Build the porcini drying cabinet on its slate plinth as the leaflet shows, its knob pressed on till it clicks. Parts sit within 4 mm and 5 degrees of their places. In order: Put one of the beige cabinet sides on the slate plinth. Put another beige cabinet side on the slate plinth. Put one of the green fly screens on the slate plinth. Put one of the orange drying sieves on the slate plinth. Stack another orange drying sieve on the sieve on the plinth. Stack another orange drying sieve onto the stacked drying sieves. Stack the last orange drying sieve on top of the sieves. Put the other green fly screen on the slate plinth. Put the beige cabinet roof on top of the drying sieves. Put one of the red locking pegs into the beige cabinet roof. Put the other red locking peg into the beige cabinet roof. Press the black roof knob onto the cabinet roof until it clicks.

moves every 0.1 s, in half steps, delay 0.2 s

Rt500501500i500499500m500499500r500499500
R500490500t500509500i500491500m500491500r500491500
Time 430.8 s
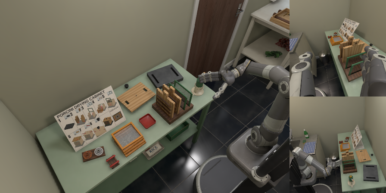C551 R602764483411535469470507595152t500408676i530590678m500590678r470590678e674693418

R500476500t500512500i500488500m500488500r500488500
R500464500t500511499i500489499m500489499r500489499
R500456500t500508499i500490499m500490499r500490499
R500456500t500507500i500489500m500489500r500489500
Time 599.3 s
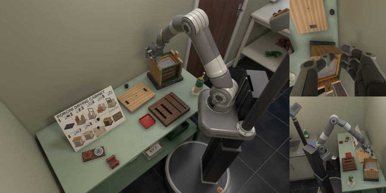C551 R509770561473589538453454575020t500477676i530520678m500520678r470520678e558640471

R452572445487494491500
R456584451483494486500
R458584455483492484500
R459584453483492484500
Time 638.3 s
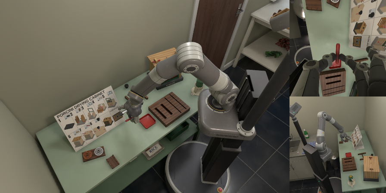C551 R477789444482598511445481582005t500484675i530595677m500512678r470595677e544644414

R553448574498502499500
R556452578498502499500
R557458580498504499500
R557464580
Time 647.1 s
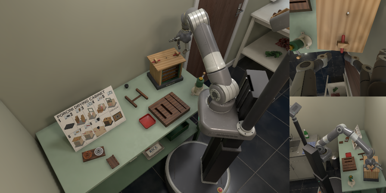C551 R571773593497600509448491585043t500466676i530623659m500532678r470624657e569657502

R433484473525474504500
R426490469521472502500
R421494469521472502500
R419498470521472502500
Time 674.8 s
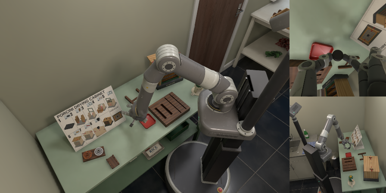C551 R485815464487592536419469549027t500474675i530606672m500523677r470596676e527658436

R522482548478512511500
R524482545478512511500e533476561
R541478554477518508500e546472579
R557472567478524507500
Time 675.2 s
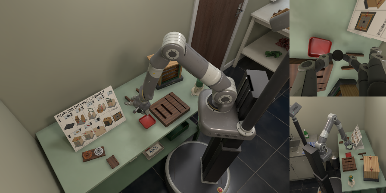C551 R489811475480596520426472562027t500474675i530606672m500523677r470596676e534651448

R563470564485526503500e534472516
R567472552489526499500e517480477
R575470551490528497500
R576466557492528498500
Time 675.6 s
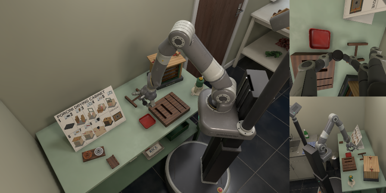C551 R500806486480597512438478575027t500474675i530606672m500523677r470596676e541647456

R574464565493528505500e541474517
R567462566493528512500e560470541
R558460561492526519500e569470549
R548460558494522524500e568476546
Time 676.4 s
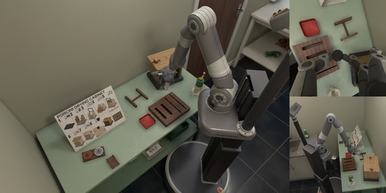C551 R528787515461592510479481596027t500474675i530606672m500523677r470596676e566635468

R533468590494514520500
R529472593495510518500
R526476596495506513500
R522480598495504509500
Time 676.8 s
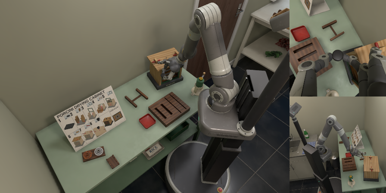C551 R535780535448585511492483598027t500474675i530606672m500523677r470596676e572636477

R521482600496504507500
R518484601497504505500
R518484601497502505500
R517484600497502505500
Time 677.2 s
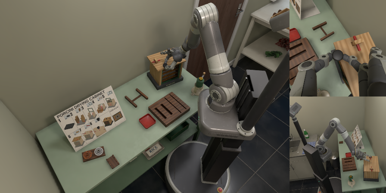C551 R540776557443582509496486599027t500474675i530606672m500523677r470596676e572643488

R517484595497502505500
R517484591499502506500
R513498568500502504500
R506518535
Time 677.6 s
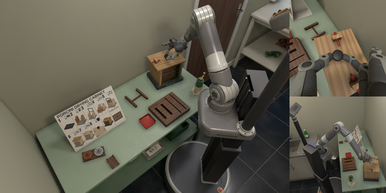C551 R543773576441580507497489599027t500474675i530606672m500523677r470596676e573650497

R501520512
R499508502
hold
hold
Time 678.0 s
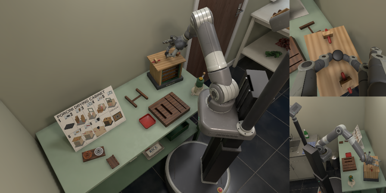C551 R544775584440580507497489599027t500474675i530606672m500523677r470596676e574656504

hold
R498504499
R499508497
R501510498
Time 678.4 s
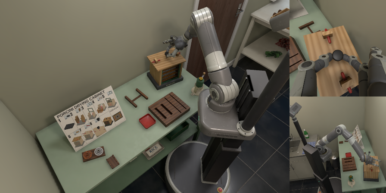C551 R544775584440579508498489599027t500474675i530606672m500523677r470596676e574656504

R501510498
R501510498499500502500
R501512498
R500512500
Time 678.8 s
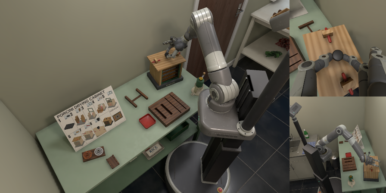C551 R544778583439579507498489599027t500474675i530606672m500523677r470596676e574657505

R500514500499500502500
R498500499500500500500
hold
hold
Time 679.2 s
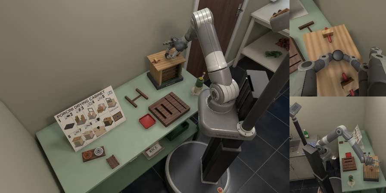C551 R545778583438578507498489599026t500474675i530606672m500524677r470596676e575658506

hold
hold
hold
R498498499
R499496497
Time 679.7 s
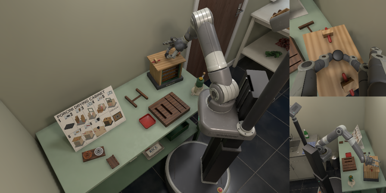C551 R544778583439579507498489599026t500474675i530606672m500524677r470596676e575657505

hold
R500496500
hold
hold
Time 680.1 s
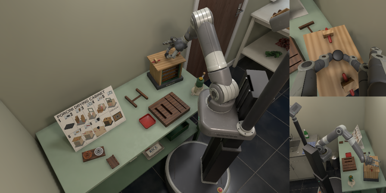C551 R544777583439579507498489599026t500474675i530606672m500524677r470596676e575657505

hold
R500504500498498499500
R500508500
R502510501
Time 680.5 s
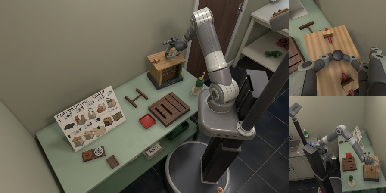C551 R544777583439579507497490599026t500474675i530606672m500524677r470596676e574657505

R503512499
R500516500497500501500
R500500500500500500500
R498500499501500498500
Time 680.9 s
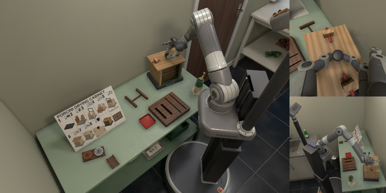C551 R544778583438579506497490599026t500474675i530606672m500524677r470596676e575658506

hold
hold
hold
hold
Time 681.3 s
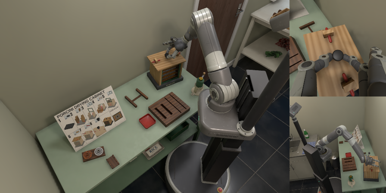C551 R544778583439579506497490599026t500474675i530606672m500524677r470596676e575658506

R498498499
R498494499
hold
hold
hold
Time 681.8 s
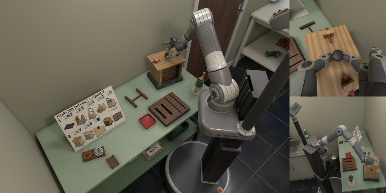C551 R544777583439579506497490599026t500474675i530606672m500524677r470596676e575657505

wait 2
R502504501500502500500
R502508501
R502510501
R500512500
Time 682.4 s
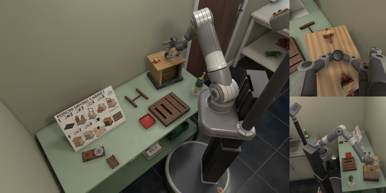C551 R544778583439579507498490599026t500474675i530606672m500524677r470596676e575658506

R500500500
hold
hold
hold
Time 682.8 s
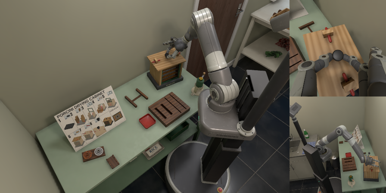C551 R545778583439579507498490599026t500474675i530606672m500524677r470596676e575658506

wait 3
R498502499
R498504499
R498506499
hold
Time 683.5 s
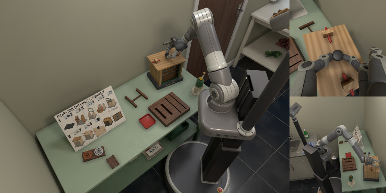C551 R545778583439579507498490599026t500474675i530606672m500524677r470596676e575658506

hold
R498504499
R500502500
R498502499
R499500497
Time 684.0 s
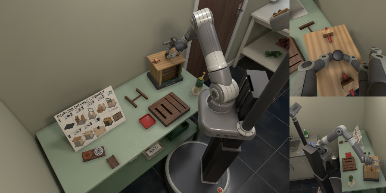C551 R545778583439579507498490599026t500474675i530606672m500524677r470596676e575658506

R497500496
hold
R499504502
hold
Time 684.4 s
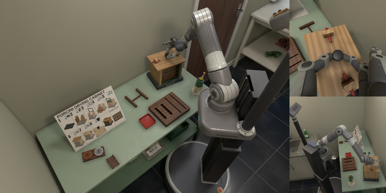C551 R544778583439579507498490599026t500474675i530606672m500524677r470596676e575657505

R500504500
R500506500
R500502504
hold
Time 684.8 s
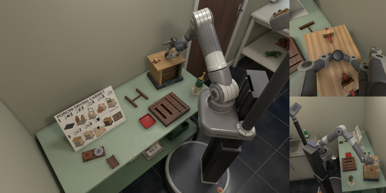C551 R544778583439579507498490599026t500474675i530606672m500524677r470596676e575658506

R498502504
R501500503
R504500502
R502502501
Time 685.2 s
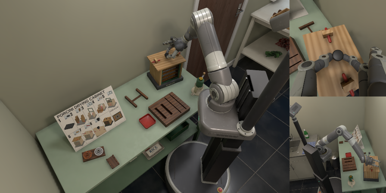C551 R544778584439579507498490599026t500474675i530606672m500524677r470596676e575658506

R500504500
R501504498
R503506499
R500506500
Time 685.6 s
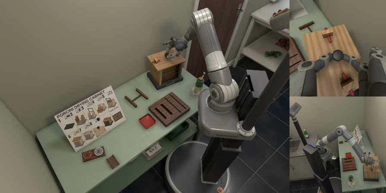C551 R545778584439579507498490599026t500474675i530606672m500524677r470596676e575658506

R501502498
R503502499
hold
R503504499
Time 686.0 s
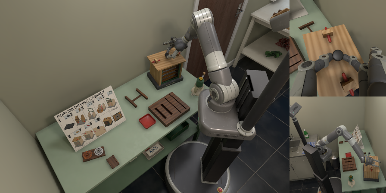C551 R545778583439579507498490599026t500474675i530606672m500524677r470596676e575658506

R500506500
R500508500
R501506498
R502504496
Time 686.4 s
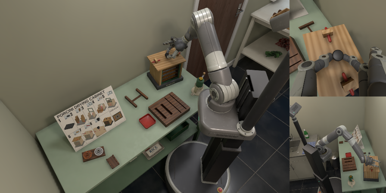C551 R545778583438579507498490599026t500474675i530606672m500524677r470596676e575658506

R501504498
hold
R500506500
hold
R500508500
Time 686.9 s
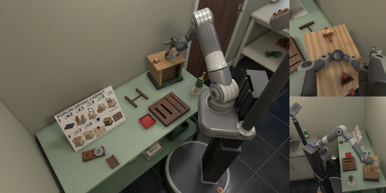C551 R545778583438579507498490599026t500474675i530606672m500524677r470596676e575658506

R499506497
R497504496
R499504497
hold
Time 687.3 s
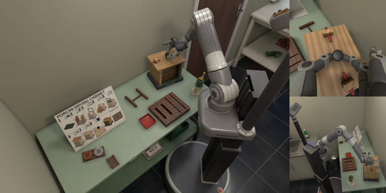C551 R545778583438579507498490599026t500474675i530606672m500524677r470596676e575658506

R500506500
hold
R498508499
R497506496
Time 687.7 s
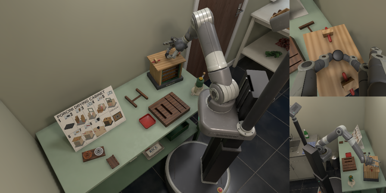C551 R545778583438579507498490599026t500474675i530606672m500524677r470596676e575658506

R496504495
R493504496
R492502498
hold
hold
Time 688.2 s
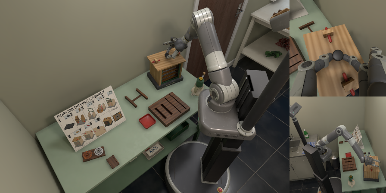C551 R544778583439579507498490599026t500474675i530606672m500524677r470596676e575657505

R499496502
R501496503
R500502500
R498508499
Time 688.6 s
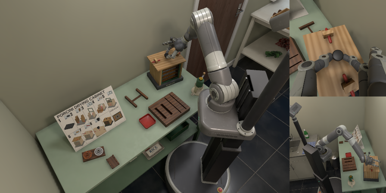C551 R544778583439579507498490599026t500474675i530606672m500524677r470596676e575657505

R500508500
R500506500
R500504500
R500506500
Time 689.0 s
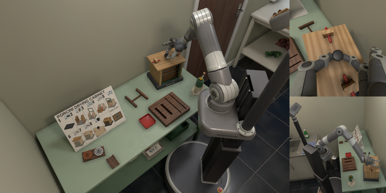C551 R544779583439579507498490599026t500474675i530606672m500524677r470596676e575658506

R500506500
R500506500
R500506500
R500508500
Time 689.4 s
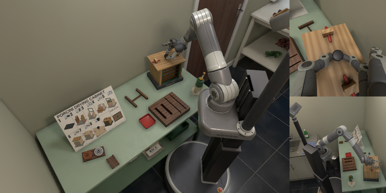C551 R544780583439579507498490599026t500474675i530606672m500524677r470596676e575659507

R500508500
R500510500
hold
R500508500497500501500
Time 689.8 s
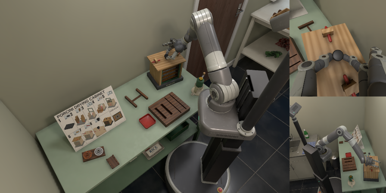C551 R544781583438578507498490599026t500474675i530606672m500524677r470596676e575659507

hold
R500508500497500501500
R500500500500500500500
hold
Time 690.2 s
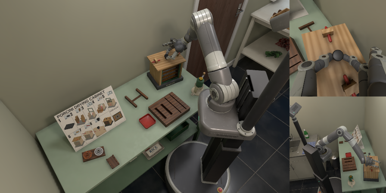C551 R544781583437578506498492600026t500474675i530606672m500524677r470596676e575660508

hold
hold
hold
hold
R500506500
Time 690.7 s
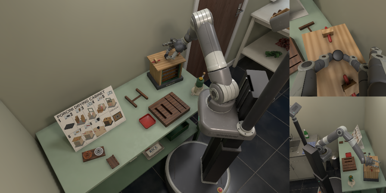C551 R544781583438578506498491600026t500474675i530606672m500524677r470596676e575660507

R502512501
R502516501
R502522501
R502526501
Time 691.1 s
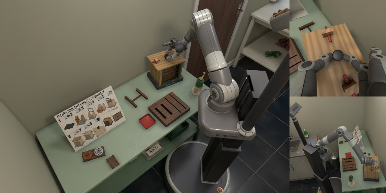C551 R544781583437578506498491600026t500474675i530606672m500524677r470596676e575660508

R500532500
R500536500
R502538501
hold
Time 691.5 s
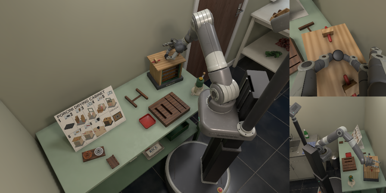C551 R544781583436577506499491600026t500475674i530606672m500524677r470596676e576661508

R500540500
R500542500
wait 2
R500512504499500497500
R501516503498500495500
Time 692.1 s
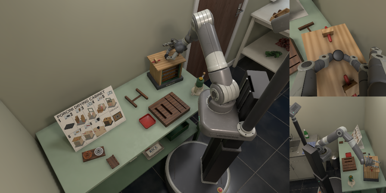C551 R544781583436577507499490600026t500475674i530606672m500524677r470596676e576661509

R500512500
R500502500
R500502500
R500502500
